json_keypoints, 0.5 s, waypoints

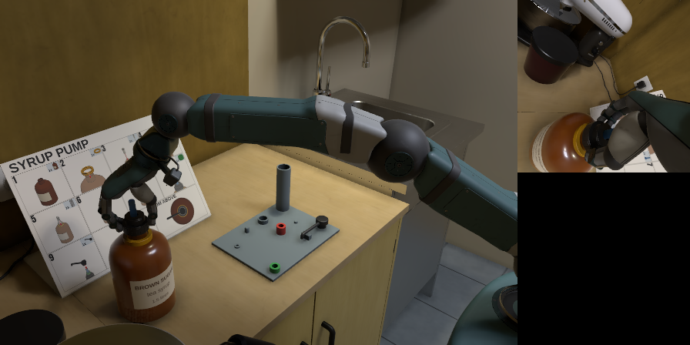R 660 422 1004, 5 -16 -99, 69 72 -8, 42, tips 15 16 124, 23 74 125, 7 73 124. Camera -4 781 1500, 61 -64 -48, -72 -69 0
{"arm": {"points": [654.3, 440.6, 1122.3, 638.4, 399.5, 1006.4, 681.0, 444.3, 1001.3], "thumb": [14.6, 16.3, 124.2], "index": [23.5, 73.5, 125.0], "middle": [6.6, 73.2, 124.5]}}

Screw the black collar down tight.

{"arm": {"points": [673.6, 372.9, 1114.1, 638.6, 417.3, 1005.8, 685.2, 419.7, 1001.8], "thumb": [15.7, 27.3, 122.5], "index": [22.9, 69.5, 124.3], "middle": [6.5, 69.5, 123.8]}}
